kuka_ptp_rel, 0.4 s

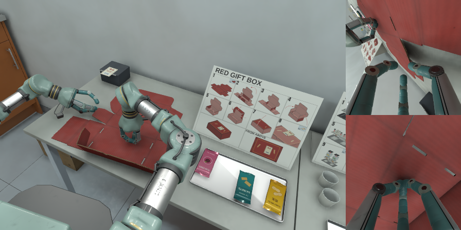R joints 90 14 -86 77 -129 114 27, 556 -36 16, 1 0 -100, -100 1 -1, 0, tips 0 -7 145, 5 1 146, -5 2 146. L joints 67 42 -56 67 -81 75 96, 651 192 56, 29 -84 -46, -14 44 -89, 28, tips 0 21 146, 20 -11 147, -20 -11 147. Torso joints 188. Base. Camera -19 -334 746, 72 17 -67, 28 -96 6

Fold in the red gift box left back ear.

R: PTP_REL {A1 0.01, A2 -0.15, A3 -0.05, A4 -0.20, A5 0.00, A6 0.02, A7 -0.06}
R: GRIP(48.4)
L: PTP_REL {A1 4.99, A2 -0.93, A3 -3.54, A4 3.44, A5 -4.81, A6 -0.13, A7 8.64}
L: GRIP(27.9)
L: SET_thumb({thumb_x 0.0, thumb_y 1.6, thumb_z 1.0})
SET_base({forward 0.0, left -0.1, turn_left -0.05})
